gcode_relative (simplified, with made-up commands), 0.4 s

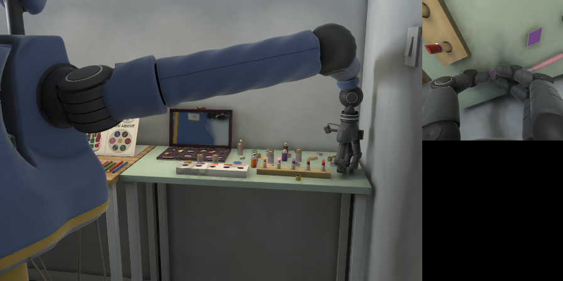R 820 -650 9, 0 1 -100, 99 -14 0, 7, tips 0 -16 159, 15 14 160, -15 13 161. Base. Camera -599 -966 459, 83 51 -24, 52 -86 -1

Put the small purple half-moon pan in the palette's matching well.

G91 G1 X0.0 Y0.0 Z0.0 A0.0 B0.0 C0.0 S0.0
M100 (thumb) 0.0 3.6 -3.1
M100 (index) 0.0 0.5 -1.4
M100 (middle) 0.0 -2.9 -1.2
